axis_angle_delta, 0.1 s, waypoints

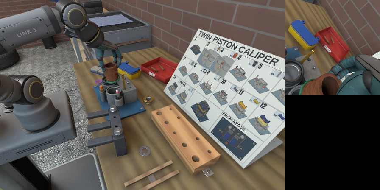R 369 -88 179, -5 -2 -100, 94 33 -5, 40, tips 14 14 105, 21 66 105, 6 66 105. Base. Camera 252 -620 457, 33 72 -62, 90 -44 -3

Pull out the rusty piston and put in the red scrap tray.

position: -0.4 -0.2 -3.9; rotation: 0.41 0.91 0.05 0.5; gripper: 2.5; thumb: 0.4 4.2 -1.8; index: -0.4 -2.5 -0.7; middle: -0.1 -2.1 -0.8
base: 0.0 0.0 0.1
